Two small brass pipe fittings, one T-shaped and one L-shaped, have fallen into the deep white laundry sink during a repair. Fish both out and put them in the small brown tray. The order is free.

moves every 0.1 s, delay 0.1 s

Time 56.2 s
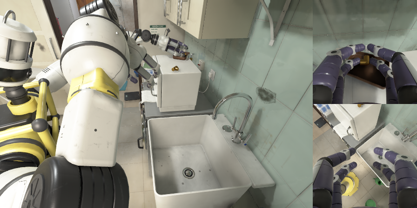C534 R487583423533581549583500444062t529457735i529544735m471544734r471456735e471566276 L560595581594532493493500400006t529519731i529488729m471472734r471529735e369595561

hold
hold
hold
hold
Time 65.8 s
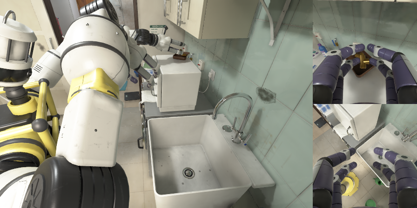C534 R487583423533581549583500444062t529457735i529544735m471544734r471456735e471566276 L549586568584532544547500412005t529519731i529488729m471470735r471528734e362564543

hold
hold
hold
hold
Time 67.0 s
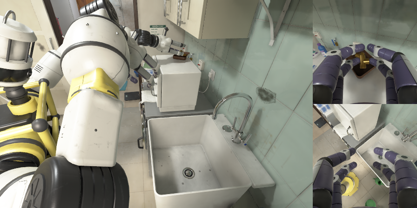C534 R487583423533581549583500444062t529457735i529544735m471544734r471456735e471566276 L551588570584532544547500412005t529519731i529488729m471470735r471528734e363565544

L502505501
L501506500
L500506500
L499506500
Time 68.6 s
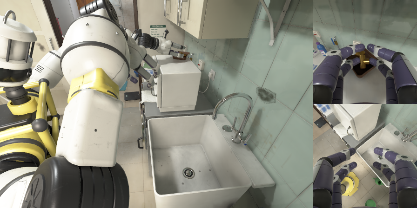C534 R487583423533581549583500444062t529457735i529544735m471544734r471456735e471566276 L551592570584532544547500412005t529519731i529488729m471470735r471528734e363567545

hold
hold
hold
hold
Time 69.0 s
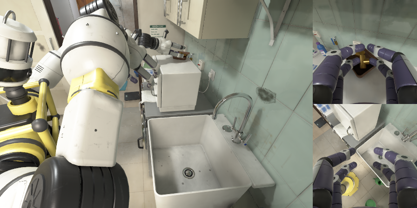C534 R487583423533581549583500444062t529457735i529544735m471544734r471456735e471566276 L551592570584532544547500412005t529519731i529488729m471470735r471528734e363567545

hold
hold
hold
hold
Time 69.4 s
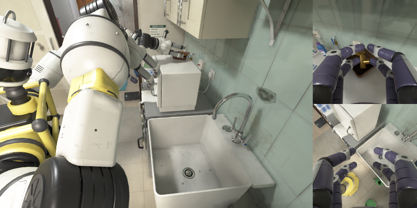C534 R487583423533581549583500444062t529457735i529544735m471544734r471456735e471566276 L551592570584532544547500412005t529519731i529488729m471470735r471528734e363567545

hold
hold
hold
hold
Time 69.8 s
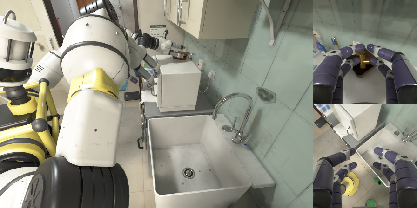C534 R487583423533581549583500444062t529457735i529544735m471544734r471456735e471566276 L551592570584532544547500412005t529519731i529488729m471470735r471528734e363567545

hold
hold
hold
hold
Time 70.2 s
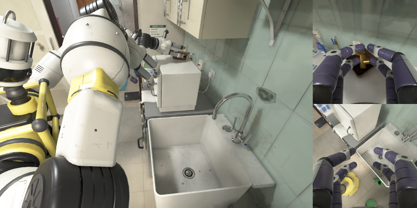C534 R487583423533581549583500444062t529457735i529544735m471544734r471456735e471566276 L551592570584532544547500412005t529519731i529488729m471470735r471528734e363567545

hold
hold
hold
hold
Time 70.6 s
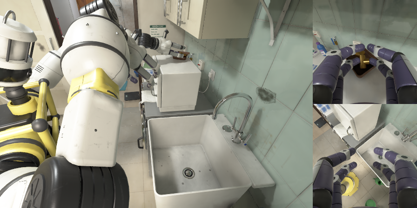C534 R487583423533581549583500444062t529457735i529544735m471544734r471456735e471566276 L551592570584532544547500412005t529519731i529488729m471470735r471528734e363567545

hold
hold
hold
L500500500t500502501i500497502m500515495r500487496
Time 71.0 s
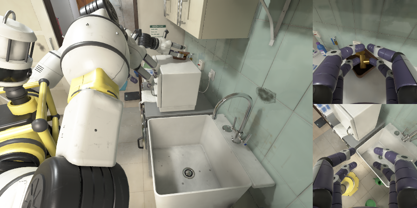C534 R487583423533581549583500444062t529457735i529544735m471544734r471456735e471566276 L551592570584532544547500412005t529519731i529488729m471470735r471528734e363567545

L500499500t500511502i500486503m500504497r500498498
Lt500520503i500474505m500492499r500510500
L500497499t500521503i500473504m500487500r500515501
L498494498m500486501r500515501
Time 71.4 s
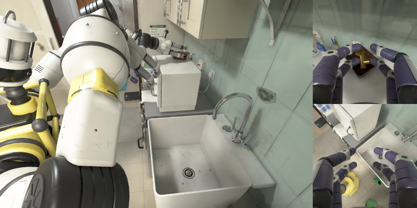C534 R487583423533581549583500444062t529457735i529544735m471544734r471456735e471566276 L551592570584532544547500412038t529534733i529470733m471467734r471532734e363567545

L495490497m500492501r500510501
L487486493m500498500r500503500
L480483489r500499500
L472479485
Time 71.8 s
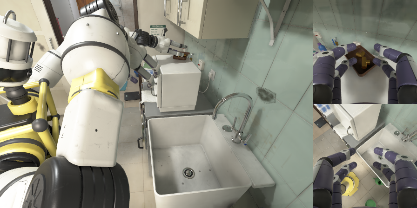C534 R487584423532581549583500444062t529457735i529544735m471544734r471456735e471566276 L548588568584532544547500412059t529543734i529458734m471457735r471544735e361565545

L466476483e469477503
L463476481
L464477482
L469482484
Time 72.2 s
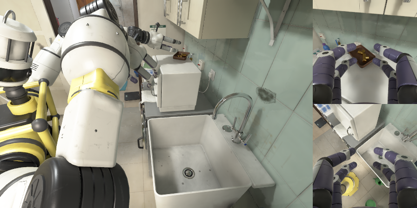C534 R486583423532581549583500444062t529457735i529544735m471544734r471456735e472566276 L531577560584531544547500412060t529543734i529457734m471457735r471543735e346554548

L476487488
L483491491
L488494495e491493497
L494498498
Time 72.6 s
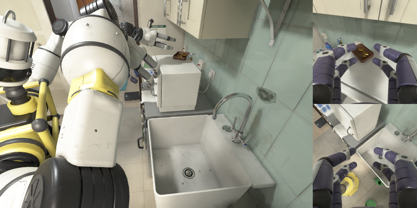C534 R487583423532581549583500444062t529457735i529544735m471544734r471456735e471566276 L523572556584532544547500412060t529543734i529457734m471457735r471543735e339551548

L499500499
hold
L500500500
hold
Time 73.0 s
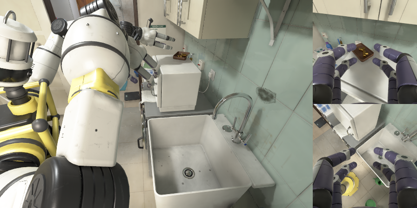C534 R487583423533581549583500444062t529457735i529544735m471544734r471456735e471566276 L523573555584532544547500412060t529543734i529457734m471457735r471543735e339550548

hold
hold
hold
hold
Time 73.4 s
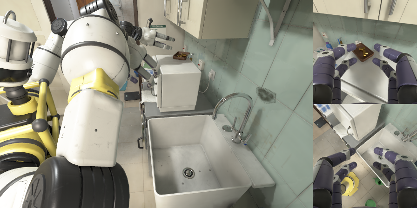C534 R487584423533581549583500444062t529457735i529544735m471544734r471456735e471566276 L523573555584532544547500412060t529543734i529457734m471457735r471543735e338550548

hold
hold
hold
hold
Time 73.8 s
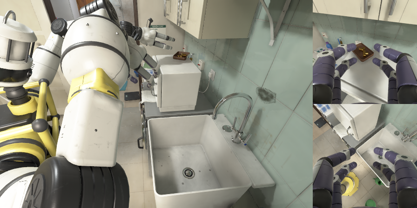C534 R487583423533581549583500444062t529457735i529544735m471544734r471456735e471566276 L523572555584532544547500412060t529543734i529457734m471457735r471543735e339550548

hold
hold
hold
hold
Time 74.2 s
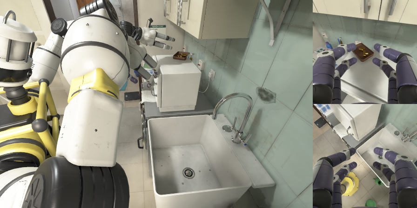C534 R487583423533581549583500444062t529457735i529544735m471544734r471456735e471566276 L523573555584532544547500412060t529543734i529457734m471457735r471543735e339550548

done
